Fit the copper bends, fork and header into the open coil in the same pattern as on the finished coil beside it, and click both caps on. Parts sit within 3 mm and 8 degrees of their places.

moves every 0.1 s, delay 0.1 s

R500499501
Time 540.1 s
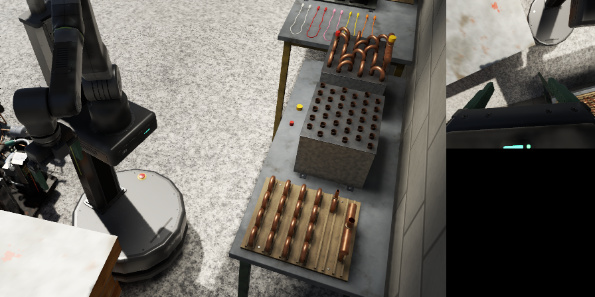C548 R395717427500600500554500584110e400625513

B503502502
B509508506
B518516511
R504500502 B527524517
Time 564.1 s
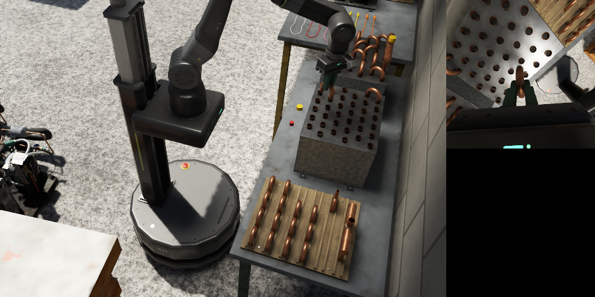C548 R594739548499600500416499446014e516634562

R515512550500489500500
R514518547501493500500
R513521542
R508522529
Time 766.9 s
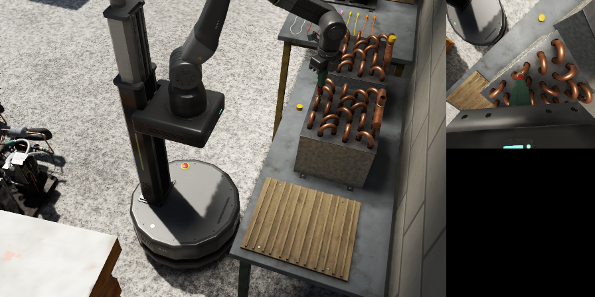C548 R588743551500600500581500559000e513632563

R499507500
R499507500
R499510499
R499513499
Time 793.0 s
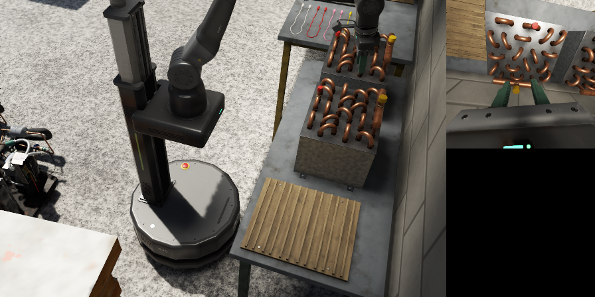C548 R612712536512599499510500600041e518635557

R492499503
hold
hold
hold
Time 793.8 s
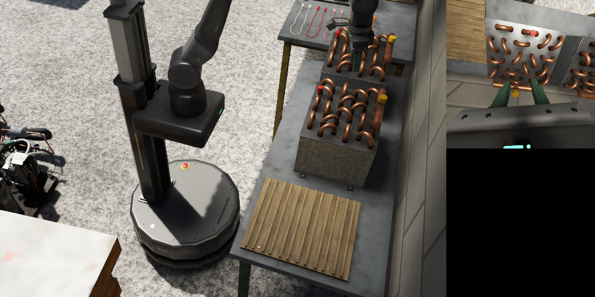C548 R609711537512599499510500600041e514633558

hold
hold
hold
hold
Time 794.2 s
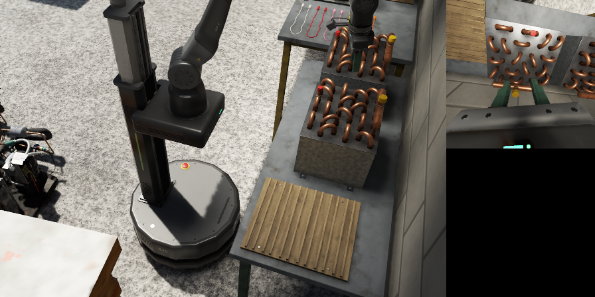C548 R609711537512599499510500600041e514633558

done
